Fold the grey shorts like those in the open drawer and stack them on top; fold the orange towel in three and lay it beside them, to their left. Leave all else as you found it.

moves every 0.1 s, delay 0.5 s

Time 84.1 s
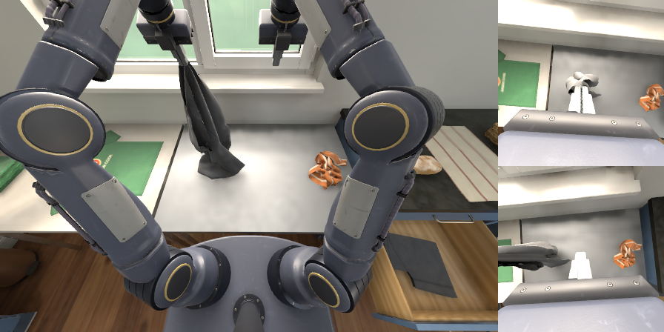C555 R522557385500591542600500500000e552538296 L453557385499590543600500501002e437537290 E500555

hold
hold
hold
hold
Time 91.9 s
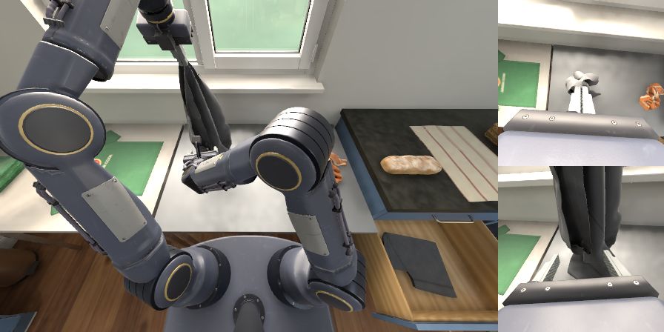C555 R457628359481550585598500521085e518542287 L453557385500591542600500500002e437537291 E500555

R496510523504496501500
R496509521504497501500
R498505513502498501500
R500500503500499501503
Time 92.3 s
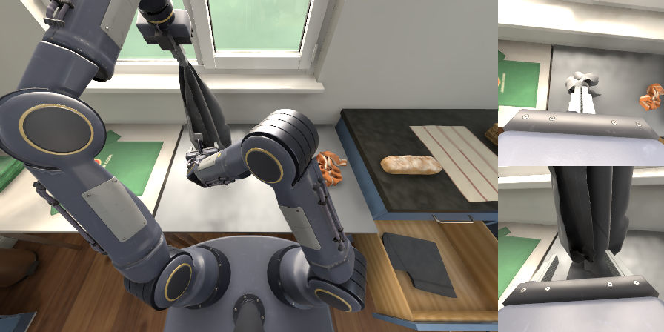C555 R454632368477546586597500525090e514547292 L453557385500591542600500500002e438537291 E500555

hold
hold
hold
R501499499501500500497
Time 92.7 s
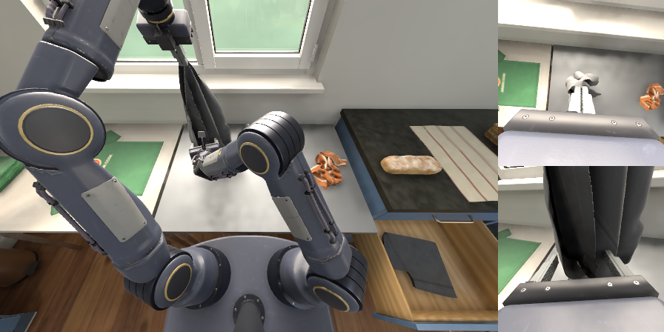C555 R452636379473541587595499530090e512553299 L453557385500591542600500500002e437537291 E500555

hold
R501500498500500500500
hold
R501499499
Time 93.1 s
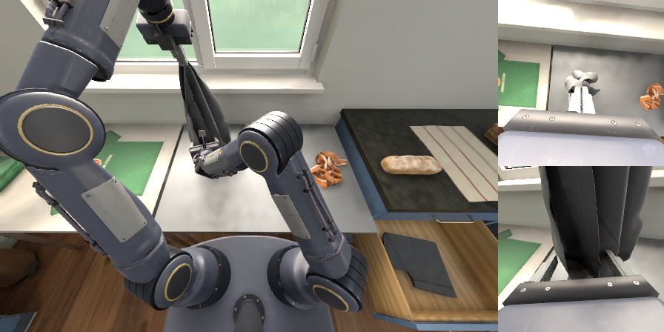C555 R452637380471541587595500531093e512554300 L453557385500591542600500500002e437537291 E500555

hold
hold
R501499499500500500503
hold
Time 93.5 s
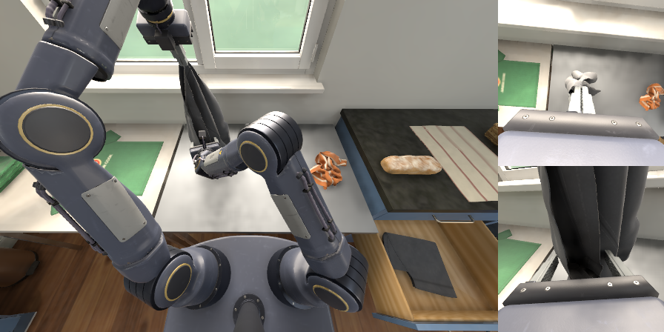C555 R452637380472541587595500531090e512554300 L453557385500591542600500500002e437537291 E500555

hold
hold
hold
R501499499500500500497
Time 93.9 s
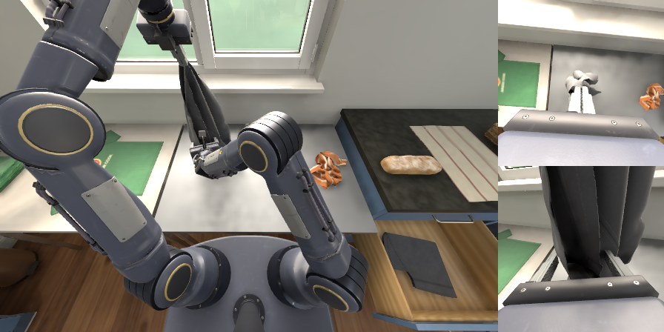C555 R452637380472541587595500531090e512554300 L453557385500591542600500500002e437537291 E500555

hold
R501499499500500500509
R501499499500500500490
R501499499501500500490
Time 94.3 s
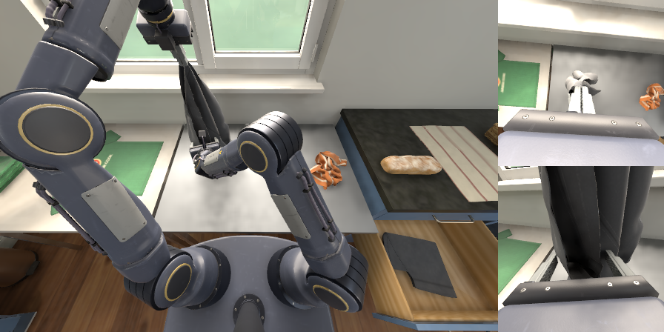C555 R452637380472541587595500531093e512554300 L453557385500591542600500500002e437537291 E500555

R501499499501500500490
R501499499500500500490
hold
hold
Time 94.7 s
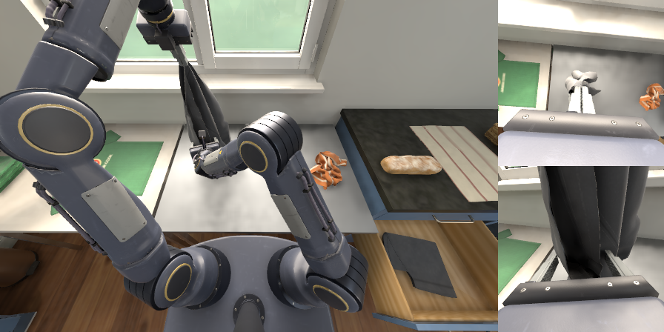C555 R452637380472541587595500531090e512554300 L453557385500591542600500500002e437537291 E500555

R501499499500500500490
R501499499500500500490
R501499499500500501490
R501499499500500501490
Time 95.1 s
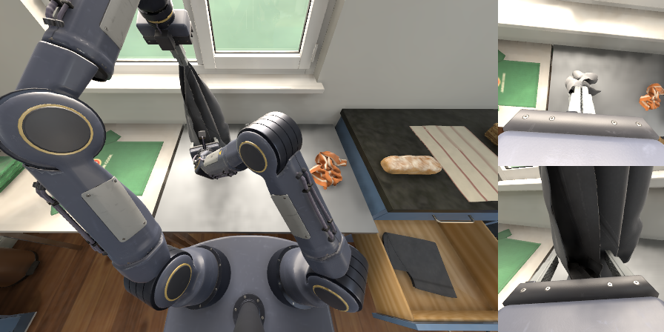C555 R452637380472540587595499531090e512554300 L453557385500591542600500500002e437537291 E500555

hold
hold
hold
R501499498500500500490
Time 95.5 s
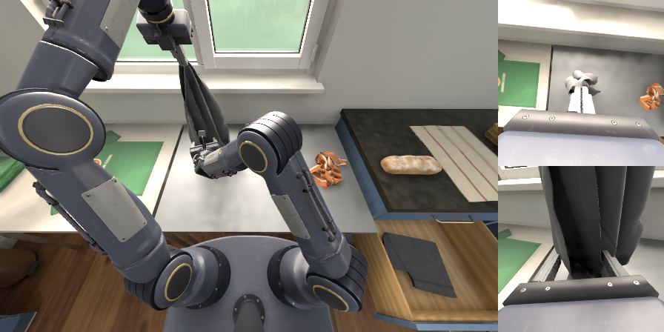C555 R452637380472541587595499531080e512554300 L453557385500591542600500500002e437537291 E500555

R501499498500500500490
R501499499500500500490
hold
R501499499501500500490
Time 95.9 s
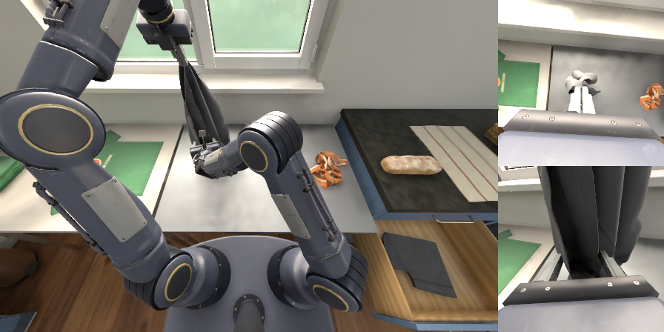C555 R452637380472541587595500531070e512554301 L453557385500591542600500500002e437537291 E500555

R501499499501500500490e497500497
R501499499500500500490
hold
R501499499500500500490
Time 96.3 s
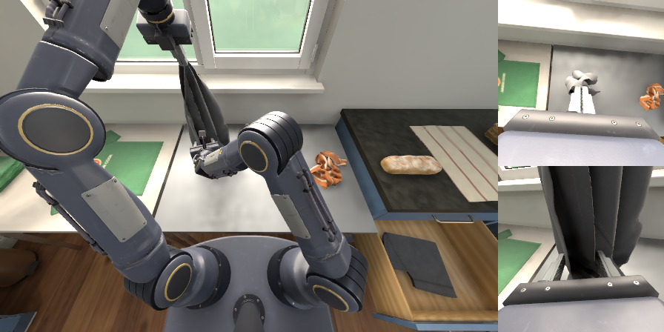C555 R452637380472541587595500531060e512554300 L453557385500591542600500500002e437537291 E500555

R501499499500500500490
R501499499500500500490
R501499499500500500490
R501499499500500500490
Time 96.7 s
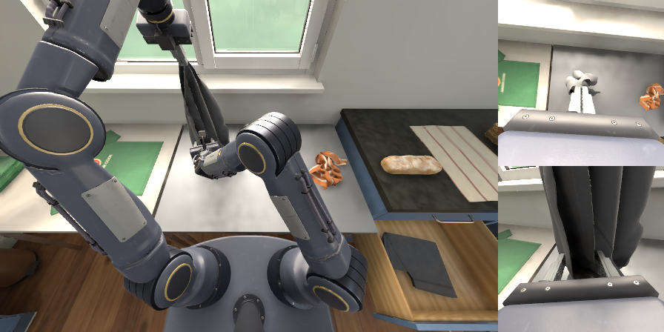C555 R452637380472540587595500531060e511554300 L453557385500591542600500500002e437537291 E500555

R501499499500500500490
R501499499500500500490
R501499499500500500490
R501499499500500500490
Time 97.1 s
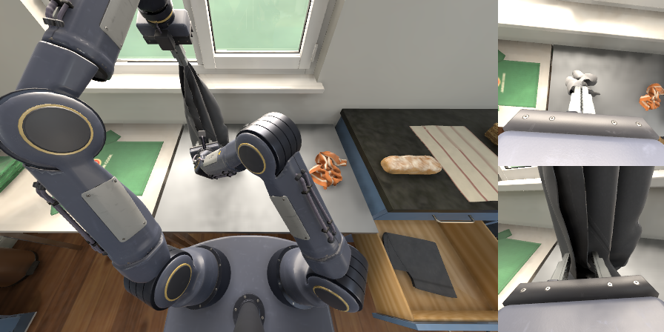C555 R452637380472541587595500531040e511554300 L453557385500591542600500500002e438537291 E500555

R501499499500500500492
R501499499500500500495
hold
hold
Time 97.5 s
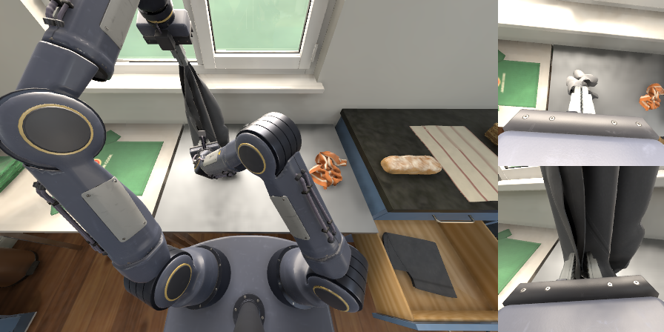C555 R452637380472541587595500531020e511554300 L453557385500591542600500500002e438537291 E500555

hold
hold
hold
hold
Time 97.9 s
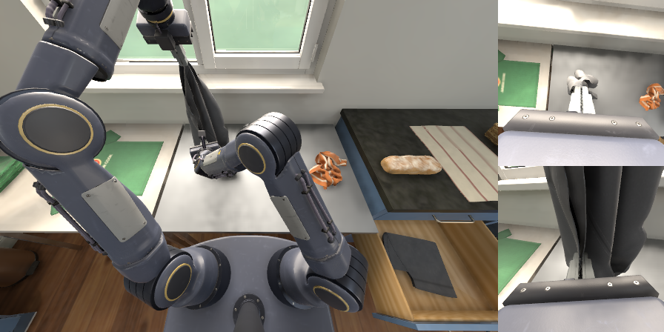C555 R452637380472541587595500531004e511554300 L453557385500591542600500500002e438537291 E500555

hold
hold
hold
hold
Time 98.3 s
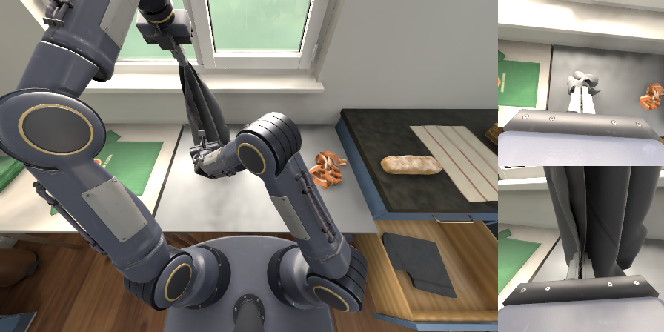C555 R452637380472541587595500531004e511554300 L453557385500591542600500500002e438537291 E500555

hold
hold
hold
hold
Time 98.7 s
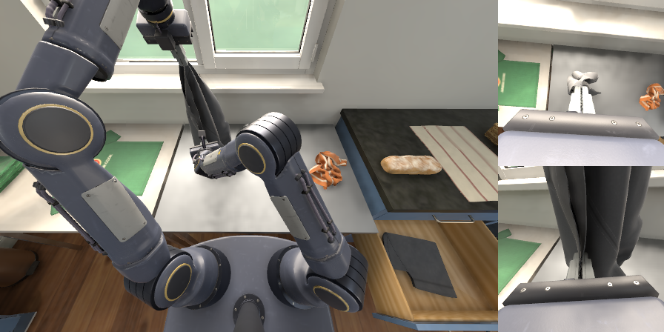C555 R452637380472541587595500531004e511554300 L453557385500591542600500500002e438537291 E500555

hold
hold
hold
hold
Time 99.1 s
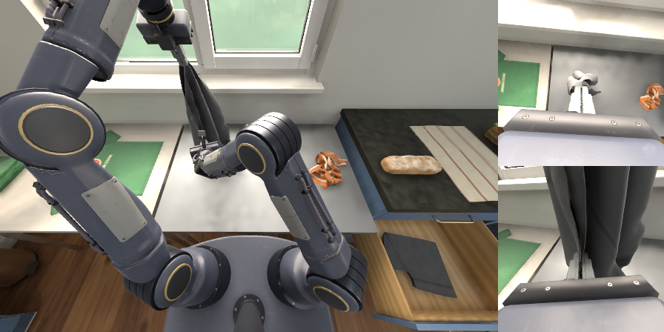C555 R452637380472541587595500531004e511554300 L453557385500591542600500500002e438537291 E500555

hold
hold
hold
hold
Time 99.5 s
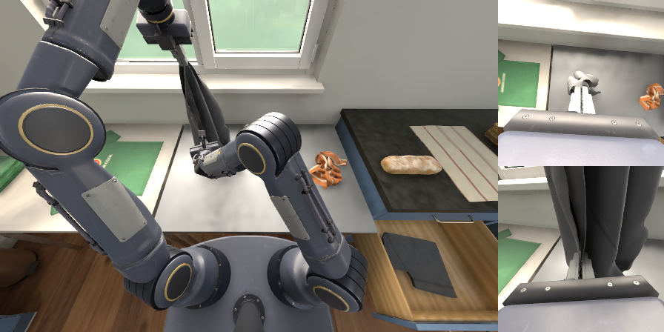C555 R452637380472541587595500531004e511554300 L453557385500591542600500500002e438537291 E500555

hold
hold
hold
hold
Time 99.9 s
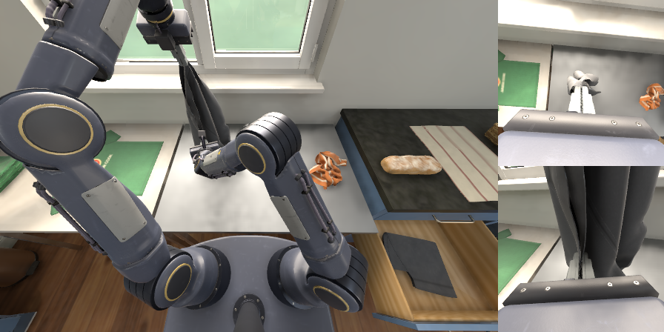C555 R452637380472541587595500531004e511554300 L453557385500591542600500500002e438537291 E500555

hold
hold
hold
hold
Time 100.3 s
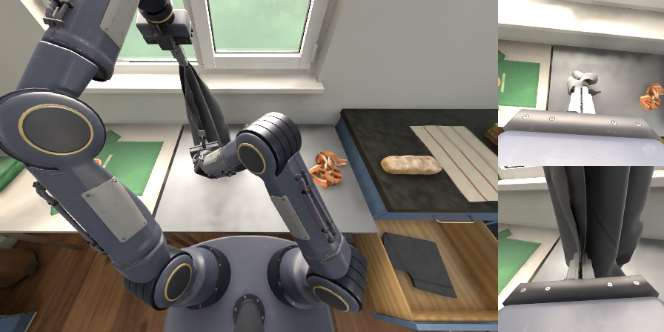C555 R452637380472541587595500531004e511554300 L453557385500591542600500500002e438537291 E500555

hold
hold
hold
hold
hold
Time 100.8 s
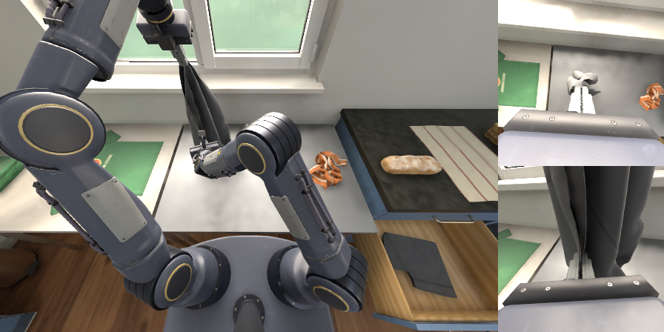C555 R452637380472541587595500531004e511554300 L453557385500591542600500500002e438537291 E500555

hold
hold
hold
hold
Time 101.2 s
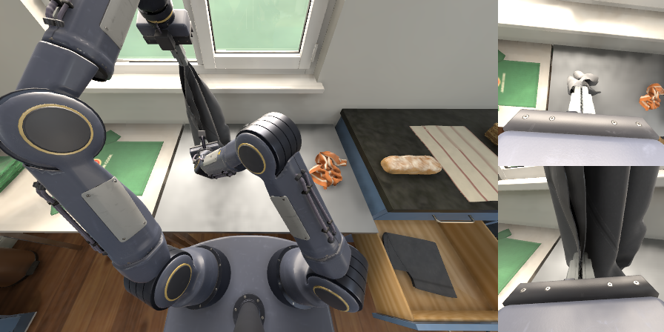C555 R452637380472541587595500531004e511554300 L453557385500591542600500500002e438537291 E500555

R515496499500497496500
R530492500499495492500 L500499498
R536489501498494490500 L500499498
R534489501498493490500 L499498498
R534489501498494490500e523484492
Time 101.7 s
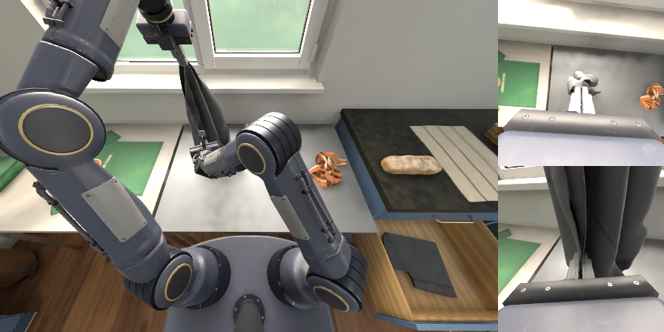C555 R452637380472541587595500531004e511554300 L453557385500591542600500500002e438537291 E500555

R532489501498494490500e519485488 L499499499
R532487501498494489500
R532486501498494489500 L500499498
R531485501498494490500 L500498498
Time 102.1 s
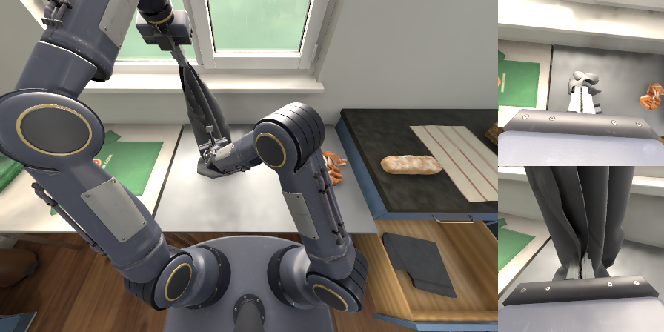C555 R463634380471546584592489538004e519548299 L453557385500591542600500500002e437537290 E500555

R531485500498494490500 L499498498
R530484501499494489500 L499499499
R530483501499494489500
R529483501498494490500 L500499499
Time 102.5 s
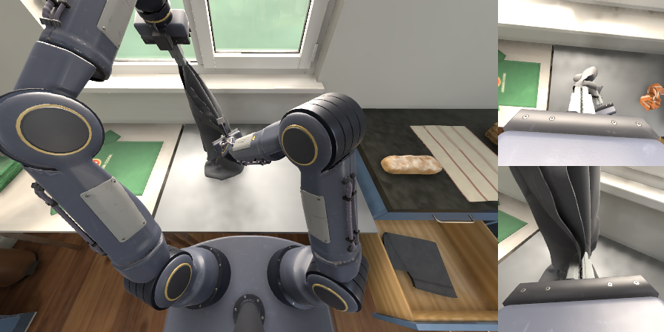C555 R476629381471553580585477547004e528541295 L452557385500591542600500500002e437537290 E500555

R528481501498494490500e483496476
R526479502498494490500e483498479 L499498498
R525479502498495489500e487499484
R525478501498495489500e492499487
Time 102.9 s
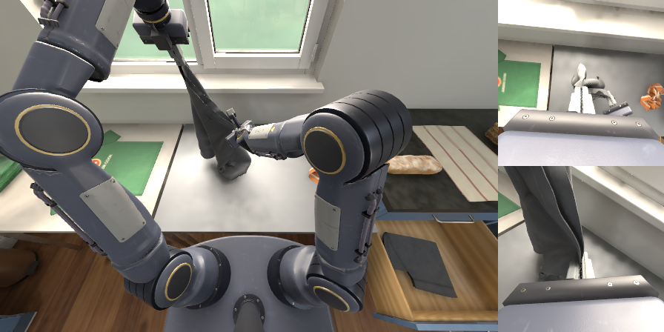C555 R489622382472559576576465555004e534536287 L451557385500591542600500500002e437537290 E500555

R524476501499494489500e495499490 L500499499
R524474501499494490500e497499492
R522473502498494490500e498499494
R521471502498494489500e494501496 L500499498
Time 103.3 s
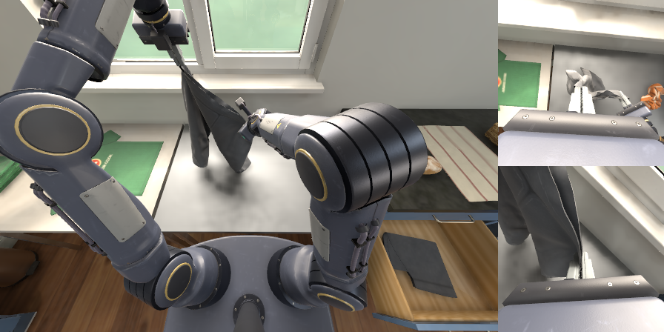C555 R501614383474565571564457563004e529534277 L451557385500591542600500500002e436537290 E500555

R519471501498494489500e492502497 L499499498
R517470501498494489500e488504499
R515469502498494490500e484507502 L499498499
R512469501499494490500e486507504
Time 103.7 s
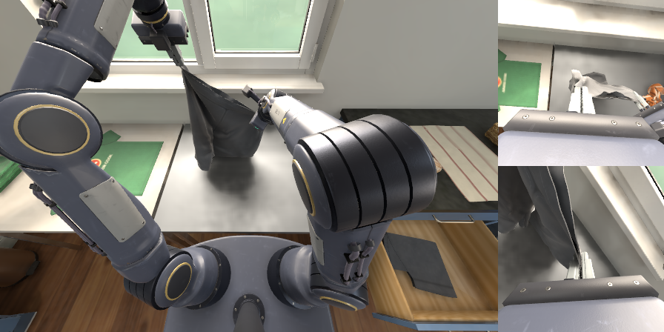C555 R511604384479571568551449569004e527533272 L451557385500591542600500500002e436537290 E500555

R511468501499494490500e492505505 L499499499
R510467501498494490500e492505508
R510467502498494490500e492506511
R508466502499494489500e491507513 L499499499
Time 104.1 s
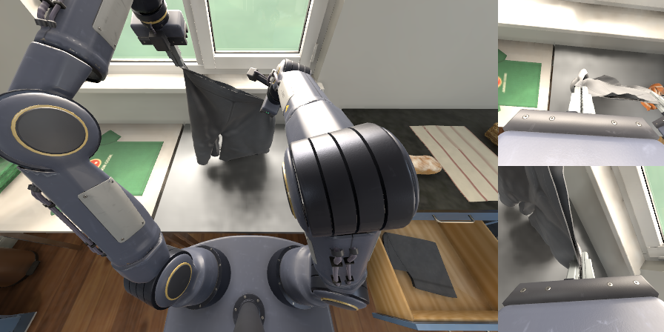C555 R518592385485576563536444575004e524534270 L450557385500591542600500500002e436537290 E500555

R508466501499494489500e494507515
R506465501498493490500 L499498498
R505467501498494491500
R504477500499497494500e500504513
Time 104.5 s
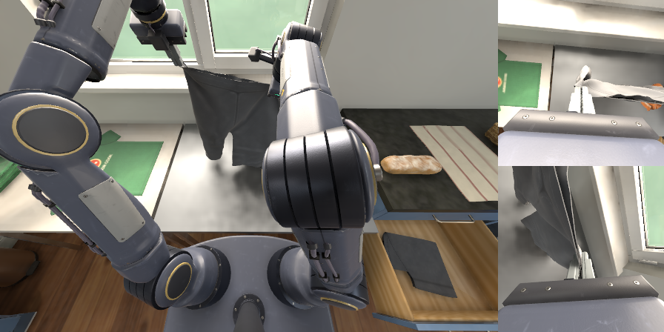C555 R522578386491579560520442579004e520536272 L450557385500591542600500500002e436537290 E500555

R502492499500499498500
L499499499
hold
hold
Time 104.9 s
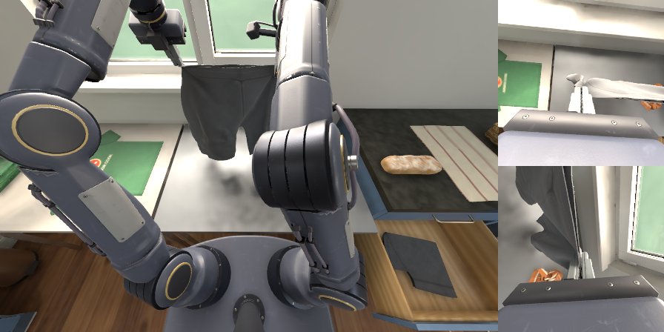C555 R525564387498582558503443582004e518538277 L449557385500591542600500500002e436537290 E500555

hold
hold
hold
hold
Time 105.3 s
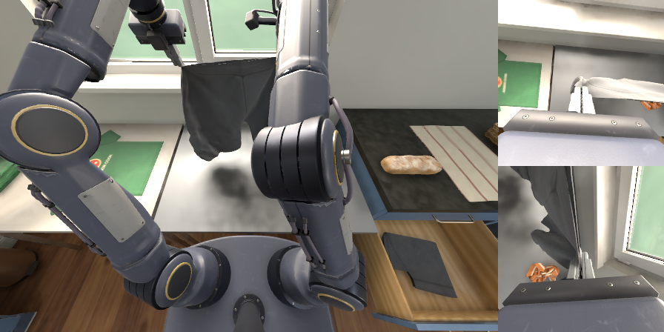C555 R525560387500582557499443582004e518539280 L449557385500591542600500500002e436537290 E500555

hold
hold
hold
hold
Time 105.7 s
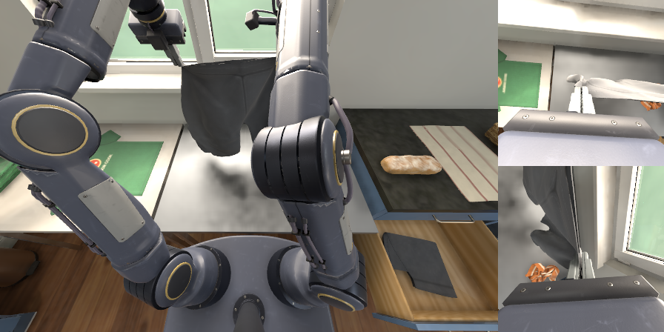C555 R525560387500582557500443582004e518539280 L449557385500591542600500500002e436537290 E500555

hold
hold
hold
hold
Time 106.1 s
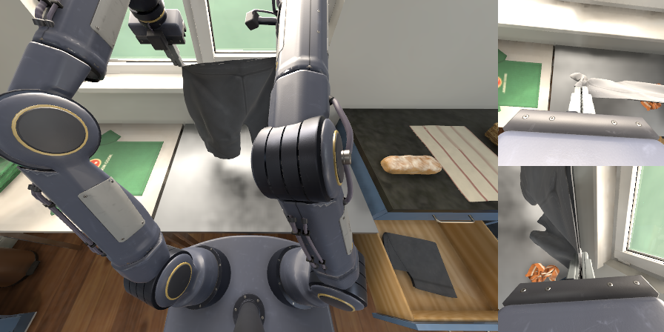C555 R525560387500582557500443582004e518539280 L449557385500591542600500500002e436537290 E500555

hold
hold
hold
hold
